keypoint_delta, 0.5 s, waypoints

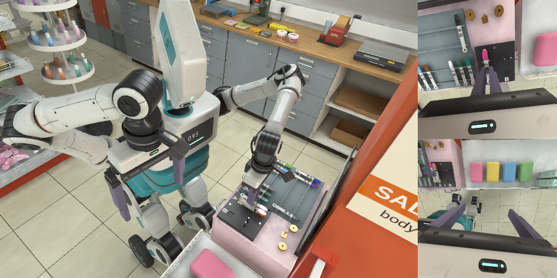R -94 478 338, 0 100 0, -72 0 -69, 128. L 188 727 512, 0 100 0, -60 0 -80, 10. Base. Camera 785, 4 67 74, 100 -6 0

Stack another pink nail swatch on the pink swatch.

R500500500 L501520500506499508494499492 B500500500
